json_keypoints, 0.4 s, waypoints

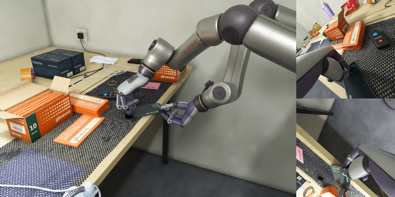R 618 77 0, 99 17 -3, -1 -11 -99, 0, tips 17 44 136, 23 57 137, 5 56 138, -11 28 71. L 713 169 20, -1 -1 -100, -65 -76 1, 0, tips 17 -46 135, 23 -57 137, 5 -56 136, -11 -29 82. Camera 255 823 469, 45 -77 -45, -87 -50 0
{"right": {"points": [499.6, 57.0, 3.7, 618.0, 78.0, 9.9, 617.7, 75.9, -10.0], "thumb": [16.5, 43.6, 136.3], "index": [22.9, 56.7, 137.5], "middle": [5.5, 55.7, 137.7], "ring": [-11.0, 27.5, 70.9]}, "left": {"points": [714.5, 169.8, 140.2, 707.0, 161.5, 20.3, 719.9, 176.8, 20.1], "thumb": [16.6, -46.1, 135.5], "index": [22.9, -56.7, 137.2], "middle": [5.5, -56.5, 136.4], "ring": [-10.8, -28.6, 82.2]}}

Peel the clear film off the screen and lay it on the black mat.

{"right": {"points": [499.7, 56.9, 9.7, 618.0, 78.0, 15.9, 617.8, 75.9, -4.0], "thumb": [18.4, 77.8, 119.3], "index": [21.0, 33.4, 125.6], "middle": [5.5, 40.7, 128.0], "ring": [-10.9, 27.5, 70.7]}, "left": {"points": [714.5, 169.9, 146.3, 707.0, 161.6, 26.4, 719.9, 176.9, 26.3], "thumb": [21.6, -80.1, 117.4], "index": [21.0, -37.9, 128.0], "middle": [5.5, -40.4, 126.8], "ring": [-10.8, -26.9, 74.0]}}
